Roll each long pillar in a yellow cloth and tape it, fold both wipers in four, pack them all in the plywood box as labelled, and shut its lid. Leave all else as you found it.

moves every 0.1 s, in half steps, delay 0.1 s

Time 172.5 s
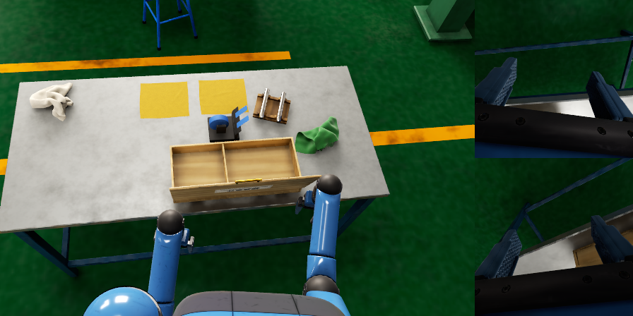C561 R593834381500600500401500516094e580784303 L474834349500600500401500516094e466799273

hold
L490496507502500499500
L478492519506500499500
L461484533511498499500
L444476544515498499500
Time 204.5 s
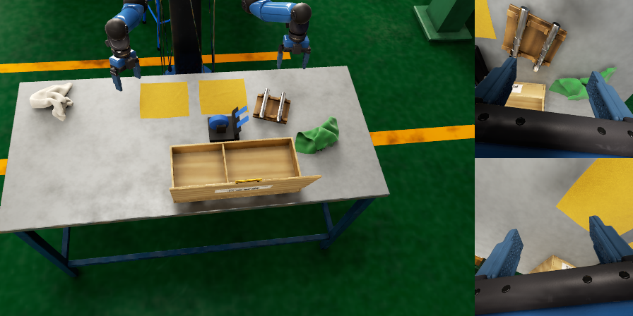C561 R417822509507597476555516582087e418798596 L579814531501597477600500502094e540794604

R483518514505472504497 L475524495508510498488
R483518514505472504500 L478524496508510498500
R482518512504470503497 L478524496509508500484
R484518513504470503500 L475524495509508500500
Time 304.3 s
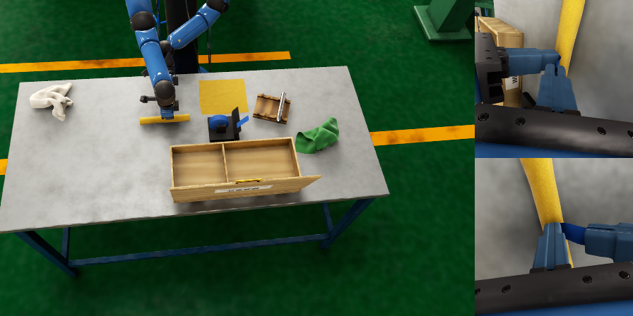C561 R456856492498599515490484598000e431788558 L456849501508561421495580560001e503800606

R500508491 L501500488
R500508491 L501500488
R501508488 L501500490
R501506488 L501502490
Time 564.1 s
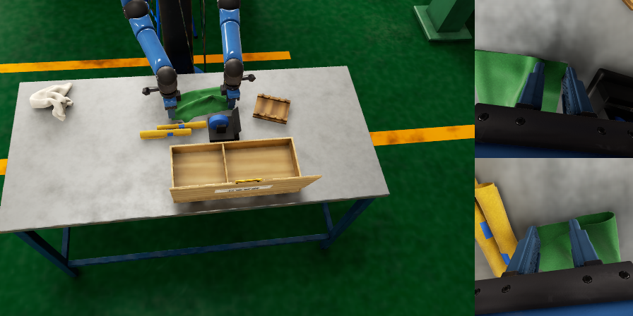C561 R457857501500600500478500598040e423785571 L521857514500600501522501402027e515787593

R496512497 L503510501
R499510498 L502510499
R500508500 L500512500
R500508500 L500508500
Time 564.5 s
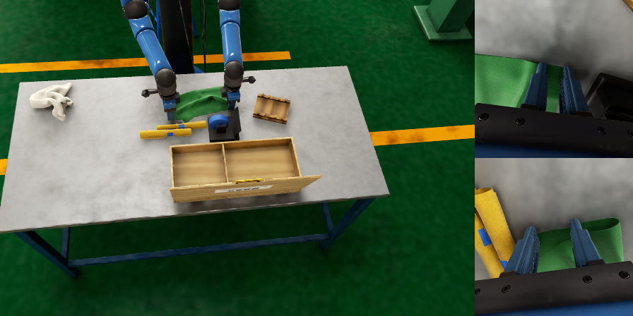C561 R456860500500600500478500598043e423784571 L521860514500600501522501403020e515787592

R500506500 L501506502501500502500
hold
R500500500500500500497
hold
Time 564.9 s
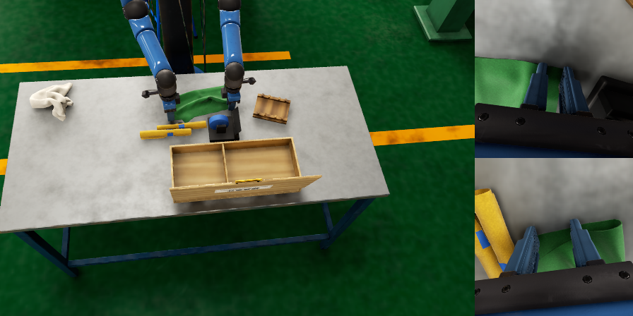C561 R456861500500600500478500598043e423784570 L521861514499600502522502403020e515787591

hold
R500500500500500500509
hold
hold
hold
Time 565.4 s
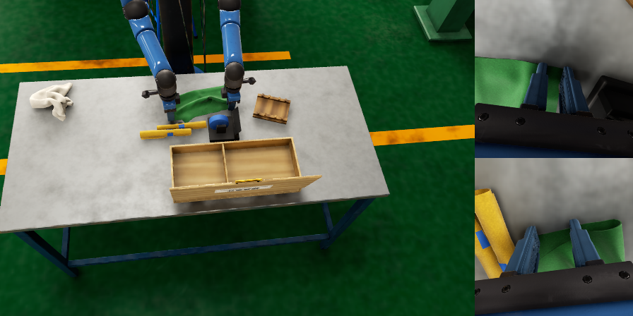C561 R456861500500600500478500598042e423784570 L521861514499600502522502403020e515787591

hold
hold
L500502500
hold
L500502500
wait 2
L498502501500500500504
L499502503
L498502505500500500509
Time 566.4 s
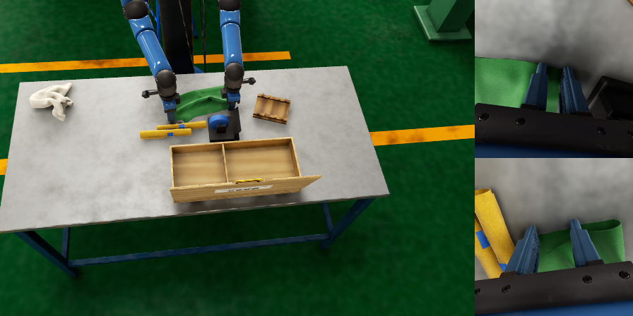C561 R456861500500600500478500598042e423784570 L521861514499600502522502403020e515787591

L499502507
L499502507499500498504
L498504505
L498504505500500500505
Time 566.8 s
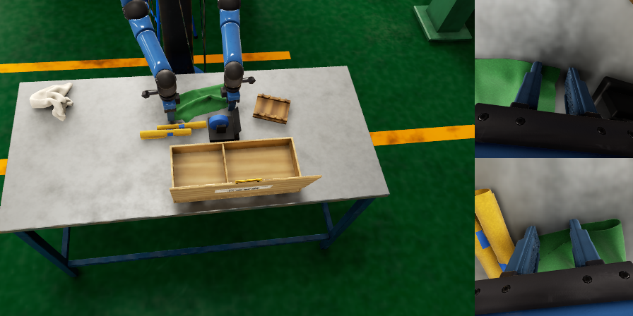C561 R456861500500600500478500598042e423784570 L521861515500600502522502402033e515787593

L499504507
L499502507498500501504
L499502507497500499500
L500504504
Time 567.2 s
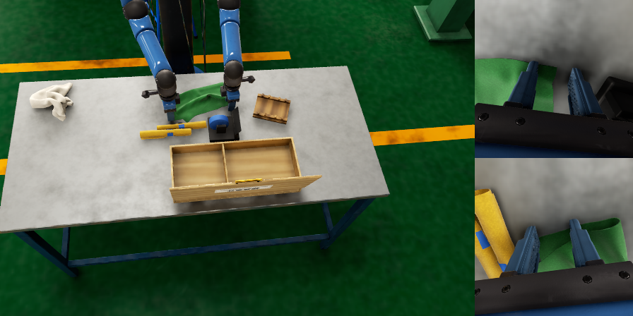C561 R456861500500600500478500598042e423784570 L521861516500600501522501402042e515788594

hold
hold
R500500500
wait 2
R503500501500488500500
